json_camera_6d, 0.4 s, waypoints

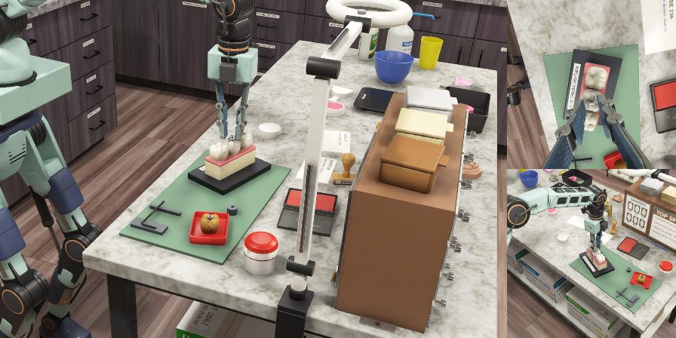R -49 -88 1354, -4 88 47, 97 14 -18, 22. Base. Camera 701, 5 -87 -48
{"arm": {"position": [-0.049, -0.088, 1.354], "rotation": [0.227, -0.454, 0.862, 0.973, 0.140, -0.182], "gripper": 0.022}, "base": [0.000, 0.000, 0.000]}

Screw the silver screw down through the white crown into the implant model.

{"arm": {"position": [-0.049, -0.087, 1.355], "rotation": [-0.604, -0.400, 0.690, 0.796, -0.260, 0.546], "gripper": 0.022}, "base": [0.000, 0.000, 0.000]}
